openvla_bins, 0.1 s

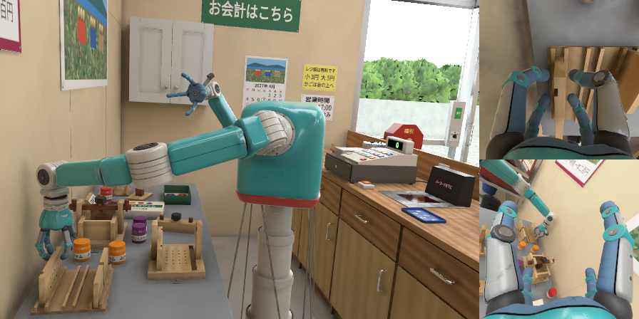R -204 -246 1521, -37 22 -90, -93 0 38, 126, tips 0 -73 123, 72 0 123, 0 72 123, -72 0 123. L -487 249 1071, -6 98 18, 54 -12 83, 40, tips 0 27 123, 26 0 123, 0 -26 123, -26 0 123. Base. Camera 1332, 6 -98 -19

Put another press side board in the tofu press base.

128 128 128 128 128 128 255 128 128 128 128 128 128 128 128 128 128 128 128 128 128 128 128 128 128 67 128 124 128 125 128 128 128 131 128 131 128 128 128 128 128
